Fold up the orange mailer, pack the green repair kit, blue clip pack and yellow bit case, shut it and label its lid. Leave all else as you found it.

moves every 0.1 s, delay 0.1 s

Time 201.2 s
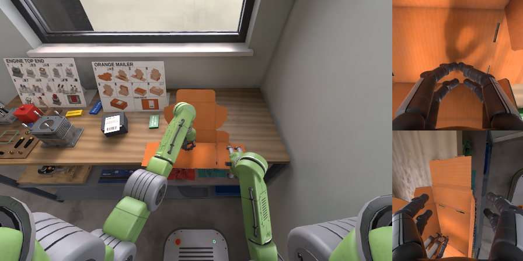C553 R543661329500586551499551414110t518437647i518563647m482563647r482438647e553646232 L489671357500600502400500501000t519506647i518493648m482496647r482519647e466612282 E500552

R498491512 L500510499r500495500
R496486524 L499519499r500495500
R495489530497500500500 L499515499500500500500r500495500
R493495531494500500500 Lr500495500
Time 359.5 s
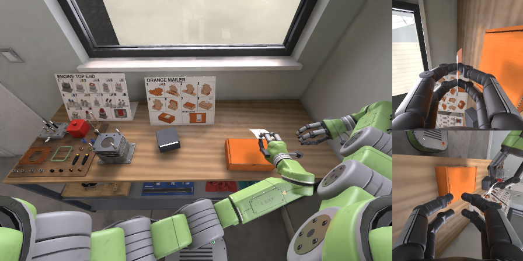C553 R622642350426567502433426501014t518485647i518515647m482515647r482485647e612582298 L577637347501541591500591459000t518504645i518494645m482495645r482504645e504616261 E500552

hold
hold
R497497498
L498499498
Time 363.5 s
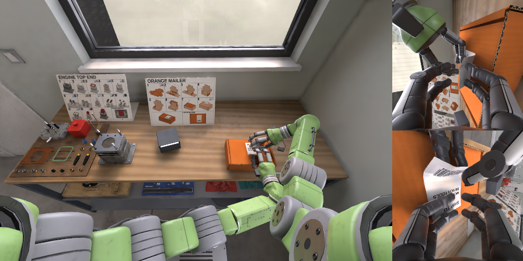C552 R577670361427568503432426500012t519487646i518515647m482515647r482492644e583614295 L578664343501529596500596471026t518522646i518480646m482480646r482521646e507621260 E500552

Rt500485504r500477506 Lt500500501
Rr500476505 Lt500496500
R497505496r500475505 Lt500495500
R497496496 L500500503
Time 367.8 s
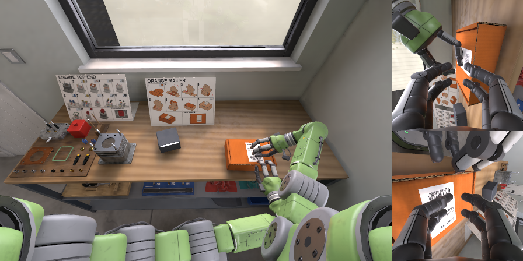C552 R576667347426567501433426500015t518484647i518515646m482514646r482473649e579614283 L578663326501529596499596471022t518519647i518481646m482481647r482519647e503625252 E500552

R499513500
R497508498r500500501
R496497497r500494502
R496484497t500498501r500491504 L498499500
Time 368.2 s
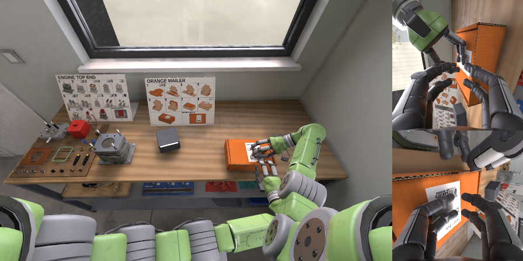C552 R576670347426567502433426500012t518487646i518515646m482514646r482493644e579616284 L577663326501529596499596471022t518519647i518481646m482481647r482519647e503625252 E500552

R497478497r500492503
R498482495r500497501
R499492491
R499500487r500501499
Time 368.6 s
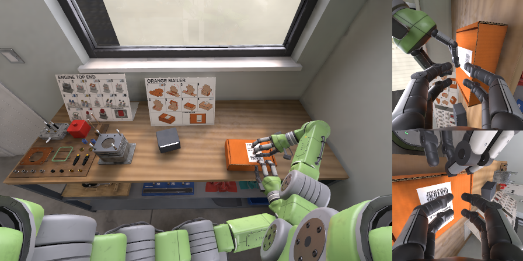C553 R575663345426567501433426501014t518485647i518515646m482514646r482484647e578613281 L577663326501530596499596470022t518519647i518481646m482481647r482519647e503625251 E500552

R499507488
R499513493
R499516498
R499516500
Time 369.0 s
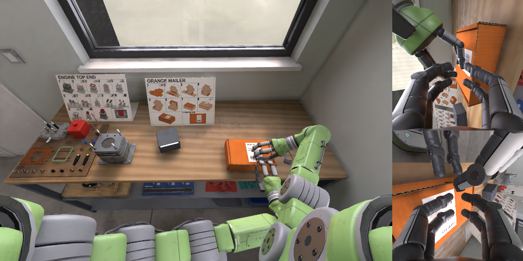C553 R575667342426567501433426501014t518485647i518515646m482514646r482485646e577614279 L577663326501529596499596471022t518519647i518481646m482481647r482519647e503625252 E500552

R499512500
R498507498
R497505498499500500500r500491503
Rr500489503
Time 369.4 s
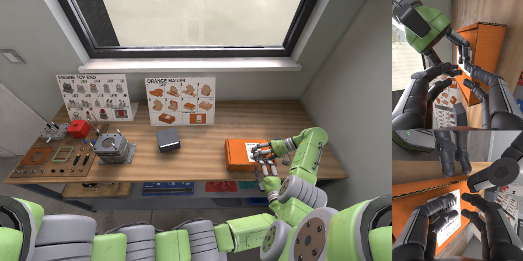C552 R576670343426567502433426500012t518487646i518515646m482514646r482493644e578617280 L577663326501529596499596471022t518519647i518481646m482481647r482519647e503625252 E500552

Rr500488504
Rt500497501r500486505
Rt500496501r500485505
Rr500483505
Rt500496501r500483504
Rt500496501r500482504 L499499499
R497505498t500496501r500481504 L498499498
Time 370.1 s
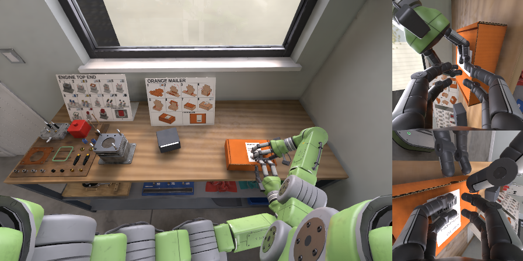C552 R576670343426568502432426500013t518486646i518515646m482514646r482491645e578617280 L578663326501529596499596471022t518519647i518481646m482481647r482519647e503625252 E500552

Rt500496501r500480504
Rt500496501r500479504
Rr500478504
R498504498 L499498501
R500490498500500501500r500477504 L491487499
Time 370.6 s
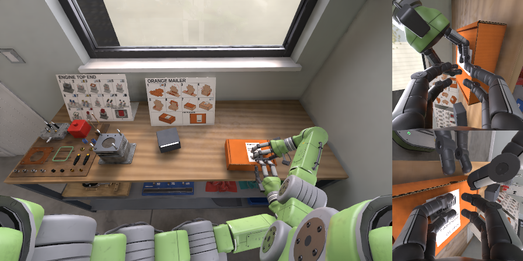C552 R576670343426568502432426500014t518485646i518515646m482514646r482489646e578617280 L577663326501529596499596471022t518519647i518481646m482481647r482519647e503625252 E500552

R505473497501500501500t500494501i500503500m500503500r500474504 L479475497t500502500i500498500m500498500r500502500
R518469494508500501500t500492500i500508500m500509500r500475500 L462478494t500508500i500492500m500492500r500508500
R531475490514500500500t500489499i500513500m500514500r500494497 L447487492t500513500i500487500m500487500r500513500
R539482488518499500500t500488499i500515500m500516500r500501497 L441493490t500511500i500488500m500488500r500512500
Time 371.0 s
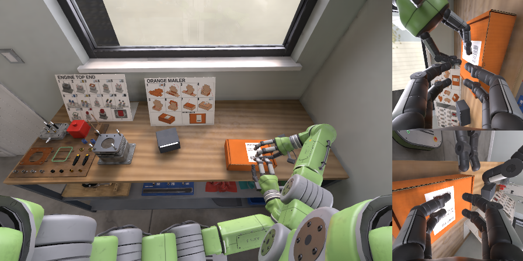C553 R579662341426567505433426497023t518478647i518518646m482517646r482464649e578612277 L568655324502530595499595470027t518522647i518479646m482479647r482521647e491630249 E500552

R543485488520499500500m500511500r500505498 L443494491
R545487489520500500500t500496500r500503500e522494491 L463497495e473507495
R544488490519500499500r500502500
R529492493512500499500
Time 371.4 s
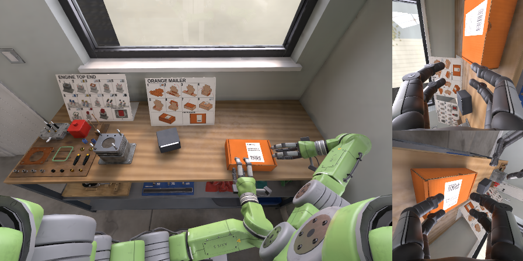C552 R598655338426563523433430475049t518467646i518532646m482532646r482466646e587610273 L548653321502530595499595470049t518533647i518467646m482467647r482533647e471636246 E500552

hold
L498499499
hold
hold
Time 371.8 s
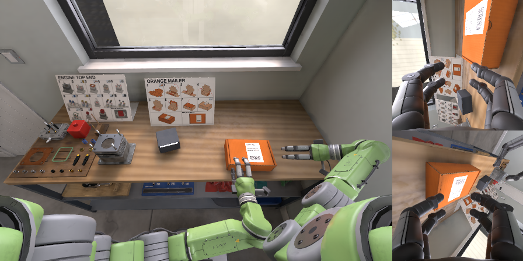C553 R605653337426560530433433468050t518467646i518533646m482533646r482466647e589609272 L547653321501530596499596470050t518533647i518467646m482467647r482533647e470636245 E500552

hold
L500500498
R499500500
hold
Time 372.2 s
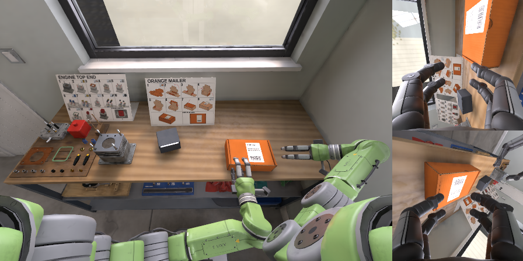C553 R605653337426560530433433468050t518467646i518533646m482533646r482466647e590609272 L547653321501529596499596471050t518533647i518467646m482467647r482533647e471636245 E500552

L498500499
hold
hold
hold
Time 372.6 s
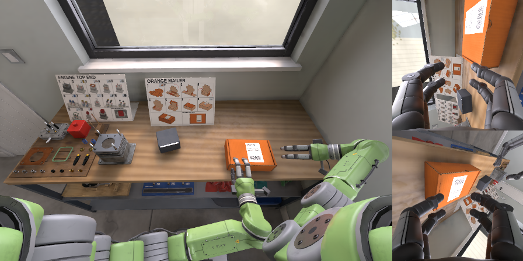C553 R605653337426560530433433468050t518467646i518533646m482533646r482466647e590609272 L547653321501530596499596470050t518533647i518467646m482467647r482533647e470636245 E500552

hold
hold
hold
hold
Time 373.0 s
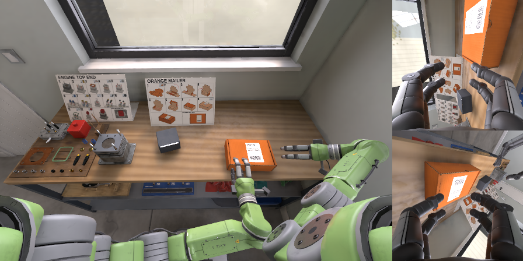C553 R605653337426560530433433468050t518467646i518533646m482533646r482466647e590609272 L547653321501530596499596470050t518533647i518467646m482467647r482533647e470636245 E500552

hold
hold
hold
hold
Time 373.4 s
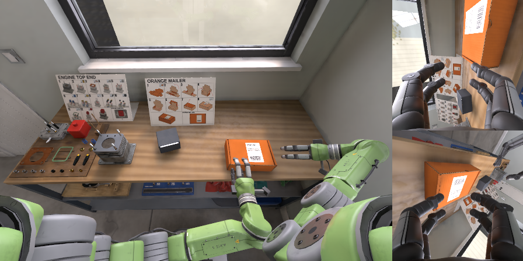C553 R605653337426560530433433468050t518467646i518533646m482533646r482466647e590609272 L547653321501530596499596470050t518533647i518467646m482467647r482533647e470636245 E500552

hold
hold
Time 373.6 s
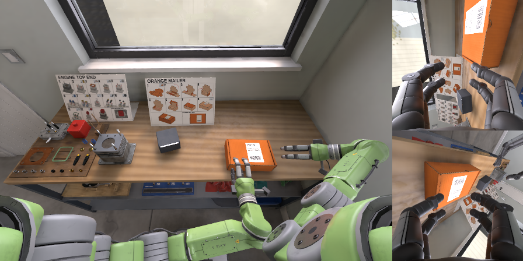C553 R605653337426560530433433468050t518467646i518533646m482533646r482466647e590609272 L547653321501530596499596470050t518533647i518467646m482467647r482533647e470636245 E500552

R499499499
done
